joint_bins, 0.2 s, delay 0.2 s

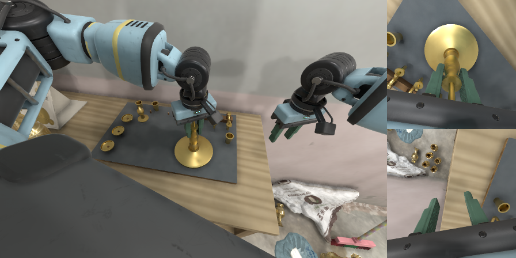R joints 121 22 -97 85 -83 87 -156, 542 -92 127, -1 0 -100, -63 78 0, 45. L joints 132 39 -108 115 -81 78 -60, 440 161 129, 0 0 -100, -73 68 0, 26. Torso joints 427. Base. Head 26 50. Camera 173 33 492, 58 28 -76, 43 -90 0

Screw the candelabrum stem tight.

127 128 127 127 128 127 128 104 126 128 128 128 127 128 47 34 130 128 128 128 128 128
